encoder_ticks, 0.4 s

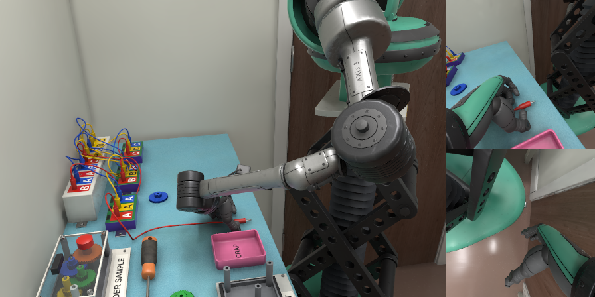R joints -3 21 -69 34 20 -20 51, -21 -270 450, -68 -6 -73, 73 -6 -68, 96, tips 15 -12 123, 21 106 124, 4 106 125, -13 107 122, -28 104 102. L joints -37 47 12 102 -81 72 113, 191 301 801, -35 -29 -89, -52 85 -7, 21, tips 16 -21 107, 17 -71 108, 6 -43 74, -10 -40 66, -21 -39 60. Torso joints 350. Base. Camera -103 953 1319, 40 -81 -42, -90 -43 -3
2012,2289,1268,2433,2279,1823,2626,96,15,-12,123,21,106,124,4,106,125,-13,107,122,-28,104,102,1624,2581,2182,3213,1123,2871,3329,21,16,-21,107,17,-71,108,6,-43,74,-10,-40,66,-21,-39,60,350,0,0,2048

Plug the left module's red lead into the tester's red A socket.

2012,2289,1268,2433,2278,1823,2626,96,15,-12,123,21,106,124,4,106,125,-13,107,122,-28,104,102,1619,2599,2174,3226,1090,2858,3370,13,18,-26,107,18,-63,108,6,-43,73,-10,-40,66,-21,-39,60,350,0,0,2048
